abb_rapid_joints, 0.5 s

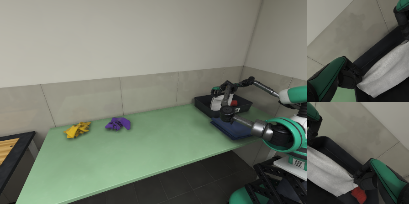R joints 102 30 -63 78 50 -77 39, 723 -129 206, 20 1 -98, 98 6 20, 0, tips 14 41 124, 22 52 126, 4 51 125, -12 47 122, -28 49 109. L joints 103 23 -65 74 48 -76 42, 728 73 198, 20 -1 -98, -98 8 -20, 0, tips 14 -40 124, 23 -52 126, 3 -51 125, -13 -47 121, -28 -49 109. Torso joints 144. Base. Camera -262 1112 774, 83 -32 -45, -36 -93 1
T_ROB_R: MoveAbsJ [101.7,30.1,-62.8,78.0,50.2,-76.6,38.7], vmax, fine, tool0;
T_ROB_R: g_MoveTo 0.0;
T_ROB_R: Set_thumb [14.4,41.2,124.3];
T_ROB_R: Set_index [22.4,52.2,126.3];
T_ROB_R: Set_middle [4.4,50.8,125.3];
T_ROB_R: Set_ring [-12.1,47.0,121.7];
T_ROB_R: Set_little [-27.7,48.9,109.4];
T_ROB_L: MoveAbsJ [102.6,22.8,-65.2,74.0,47.8,-75.7,41.9], vmax, fine, tool0;
T_ROB_L: g_MoveTo 0.0;
T_ROB_L: Set_thumb [14.4,-39.9,124.1];
T_ROB_L: Set_index [22.6,-52.5,126.3];
T_ROB_L: Set_middle [2.8,-51.4,125.3];
T_ROB_L: Set_ring [-12.7,-46.8,121.4];
T_ROB_L: Set_little [-27.8,-49.1,109.2];
Set_torso [143.8];
Set_base [0.0,0.0,0.0];

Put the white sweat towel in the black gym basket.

T_ROB_R: MoveAbsJ [98.2,35.5,-64.3,88.2,51.3,-78.8,43.9], vmax, fine, tool0;
T_ROB_R: Set_thumb [20.3,77.0,104.8];
T_ROB_R: Set_index [18.4,29.3,115.1];
T_ROB_R: Set_middle [4.8,40.8,119.4];
T_ROB_R: Set_ring [-12.1,47.8,121.7];
T_ROB_R: Set_little [-27.7,49.2,109.4];
T_ROB_L: MoveAbsJ [99.4,27.4,-67.0,83.6,48.9,-78.9,46.7], vmax, fine, tool0;
T_ROB_L: Set_thumb [20.1,-74.9,104.7];
T_ROB_L: Set_index [18.5,-30.3,115.9];
T_ROB_L: Set_middle [4.5,-41.7,120.2];
T_ROB_L: Set_ring [-12.6,-47.1,121.6];
Set_base [0.1,-0.2,0.0];
